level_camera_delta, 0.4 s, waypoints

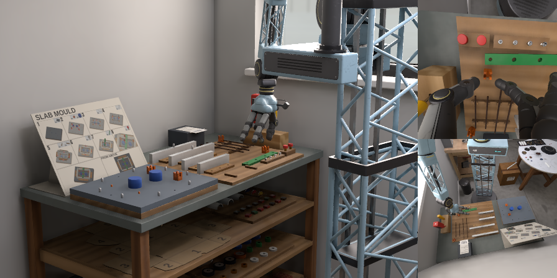R 227 602 2618, -1 100 0, -61 -1 -79, 32, tips 0 -29 176, 30 125 157, 0 27 178, -30 122 160. Base. Camera 1543, 0 23 97, 100 1 0

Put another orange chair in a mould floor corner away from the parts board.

R500516499500500500499t500500500i500500500m500500500r500504496 B500500500
